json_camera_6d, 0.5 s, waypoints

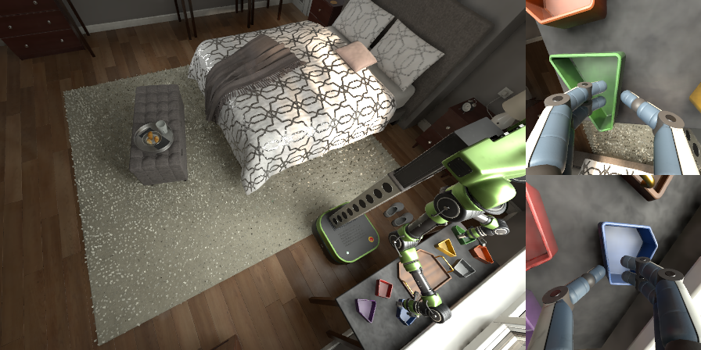R 799 756 1222, 17 59 79, 87 29 -40, 20, tips 0 -20 145, 12 18 146, -12 18 146. L 1371 421 1498, 17 42 89, -96 26 6, 18, tips 0 19 145, 12 -17 146, -12 -17 146. Base. Camera 2152, 9 -48 -87
{"right": {"position": [0.799, 0.756, 1.222], "rotation": [0.467, -0.752, 0.466, 0.868, 0.290, -0.402], "gripper": 0.020, "thumb": [0.000, -0.020, 0.145], "index": [0.012, 0.018, 0.146], "middle": [-0.012, 0.018, 0.146]}, "left": {"position": [1.371, 0.421, 1.498], "rotation": [0.202, 0.868, -0.453, -0.965, 0.256, 0.060], "gripper": 0.018, "thumb": [0.000, 0.019, 0.145], "index": [0.012, -0.017, 0.146], "middle": [-0.012, -0.017, 0.146]}, "base": [0.000, 0.000, 0.000]}

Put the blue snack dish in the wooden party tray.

{"right": {"position": [0.799, 0.756, 1.222], "rotation": [0.467, -0.751, 0.467, 0.869, 0.289, -0.402], "gripper": 0.021, "thumb": [0.000, -0.020, 0.145], "index": [0.012, 0.019, 0.146], "middle": [-0.012, 0.019, 0.146]}, "left": {"position": [1.370, 0.428, 1.510], "rotation": [0.203, 0.868, -0.454, -0.964, 0.257, 0.061], "gripper": 0.003, "thumb": [0.000, 0.011, 0.145], "index": [0.012, -0.008, 0.147], "middle": [-0.012, -0.008, 0.147]}, "base": [0.000, 0.000, 0.000]}
